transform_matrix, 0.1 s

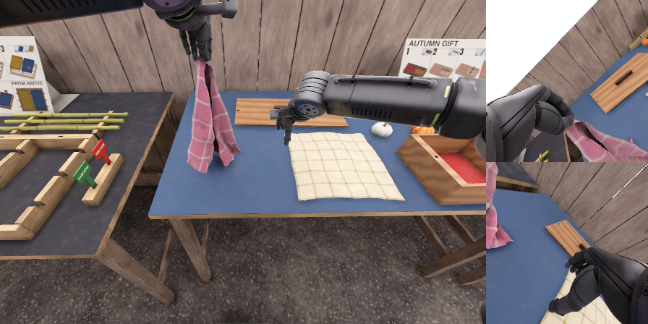R 610 -121 112, 1 0 -100, 99 12 1, 60, tips 13 3 105, 18 76 105, 3 76 105, -11 76 102, -23 77 91. L 587 79 333, 25 0 -97, -97 3 -25, 0, tips 13 -40 101, 17 -47 105, 3 -44 105, -10 -42 102, -23 -43 92. Base. Head 0 46. Camera 135 0 483, 69 0 -72, 0 -100 0
right matrix: -0.117 0.993 0.006 0.610 0.993 0.117 0.000 -0.121 0.000 0.006 -1.000 0.112; gripper: 0.060; thumb: 0.013 0.003 0.105; index: 0.018 0.076 0.105; middle: 0.003 0.076 0.105; ring: -0.011 0.076 0.102; little: -0.023 0.077 0.091
left matrix: -0.026 -0.967 0.254 0.587 -1.000 0.026 -0.002 0.079 -0.005 -0.254 -0.967 0.333; gripper: 0.000; thumb: 0.013 -0.040 0.101; index: 0.017 -0.047 0.105; middle: 0.003 -0.044 0.105; ring: -0.010 -0.042 0.102; little: -0.023 -0.043 0.092
base: 0.000 0.000 0.000
head: 0.000 0.800

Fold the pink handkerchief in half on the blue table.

right ring: -0.011 0.077 0.102
left matrix: -0.025 -0.967 0.255 0.586 -1.000 0.026 -0.002 0.076 -0.004 -0.255 -0.967 0.351; thumb: 0.014 -0.048 0.098; index: 0.017 -0.038 0.101; middle: 0.004 -0.042 0.103; ring: -0.010 -0.042 0.103
